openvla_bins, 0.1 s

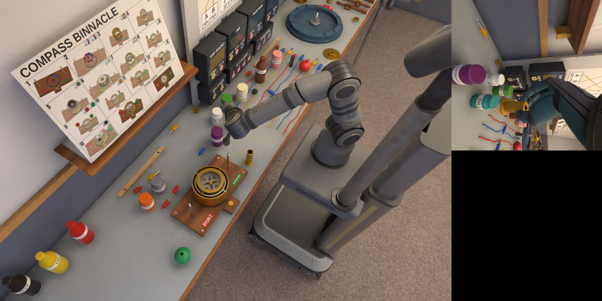R 33 -140 1118, 38 2 92, -61 -74 27, 14, tips 13 26 104, 20 53 105, 5 52 105. Base. Camera 1069, 1 -53 -85

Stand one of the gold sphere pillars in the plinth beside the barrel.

124 143 116 120 121 118 1 128 128 128 128 128 128 128 128 128 128 128 128
